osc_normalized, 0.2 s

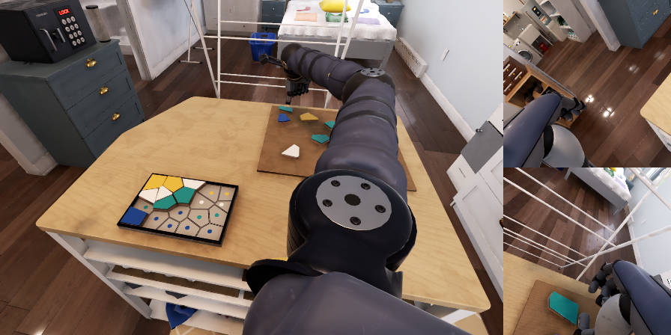R 353 -863 53, 0 0 -100, 7 -100 0, 18, tips 16 24 106, 17 71 108, 6 43 74, -10 40 66, -21 39 60. L 610 -9 232, 1 0 -100, -100 0 -1, 96, tips 15 12 123, 21 -106 124, 4 -106 125, -13 -107 122, -28 -104 102. Base. Head -61 44. Camera 90 -72 497, 35 -63 -70, -88 -48 0

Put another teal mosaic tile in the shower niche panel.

[0.109, 0.030, -0.132, 0.000, 0.000, 0.000, 0.62, 0.000, 0.000, 0.000, 0.000, 0.000, 0.000, 0.000, 0.000, 0.000, 0.000, 0.000, 0.000, 0.000, 0.000, 0.000, 0.000, 0.000, 0.000, 0.000, 0.000, 0.000, -1.00, 0.000, 0.000, 0.000, 0.000, 0.000, 0.000, 0.000, 0.000, 0.000, 0.000, 0.000, 0.000, 0.000, 0.000, 0.000, 0.000, 0.000, 0.000, 0.000, 0.000]
